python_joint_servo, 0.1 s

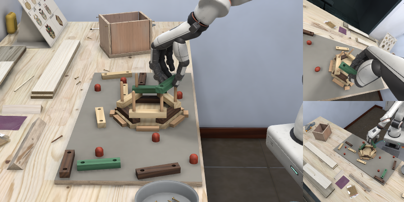R joints 14 -17 127 -36 45 29, 499 -148 153, 0 1 -100, 77 -64 0, 21, tips 21 46 176, 30 88 178, 5 88 177, -17 86 173, -39 87 155. Torso joints 326. Base. Camera 829 1246 736, -18 -89 -42, -98 20 -1
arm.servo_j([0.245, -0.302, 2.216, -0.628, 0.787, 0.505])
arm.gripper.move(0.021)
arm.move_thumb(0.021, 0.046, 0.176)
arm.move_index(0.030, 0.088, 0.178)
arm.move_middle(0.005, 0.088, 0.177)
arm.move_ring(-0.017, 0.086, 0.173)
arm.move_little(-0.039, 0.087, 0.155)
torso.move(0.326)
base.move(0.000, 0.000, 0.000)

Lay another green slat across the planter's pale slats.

arm.servo_j([0.244, -0.294, 2.230, -0.634, 0.764, 0.527])
arm.gripper.move(0.006)
arm.move_thumb(0.021, 0.060, 0.172)
arm.move_index(0.030, 0.079, 0.175)
arm.move_middle(0.006, 0.086, 0.176)
arm.move_ring(-0.018, 0.084, 0.172)
